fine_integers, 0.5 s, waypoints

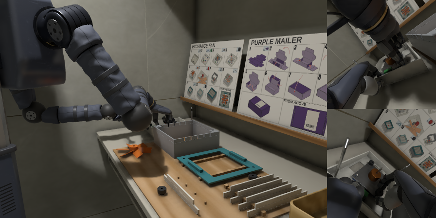R 531 -234 840, 12 -7 -99, 87 -47 14, 26, tips 15 27 124, 24 67 126, 6 69 126, -9 40 64, -21 39 57. L 524 -139 822, 47 -19 -86, -81 29 -50, 0, tips 13 -52 119, 16 -62 124, 7 -45 63, -10 -43 56, -22 -42 51. Base. Camera -427 -875 1189, 81 54 -22, 55 -83 -3
53127,-23444,83959,25893,15429,1016,2612,1547,2664,12441,2419,6691,12571,573,6861,12594,-937,4013,6382,-2109,3889,5724,52363,-13926,82248,-15985,22842,-6317,0,1265,-5215,11880,1574,-6221,12424,656,-4489,6261,-1025,-4324,5552,-2224,-4220,5091,0,0,0

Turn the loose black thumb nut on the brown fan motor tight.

53127,-23444,83959,16412,25829,1799,1568,1455,3113,12431,2414,6198,12566,673,6314,12493,-1036,4010,6592,-2124,3883,5977,52363,-13760,81256,-15938,22867,-6038,0,2487,-7944,10012,3070,-823,8262,653,-4487,6258,-1038,-4345,5533,-2185,-4226,5101,25,-5,-4
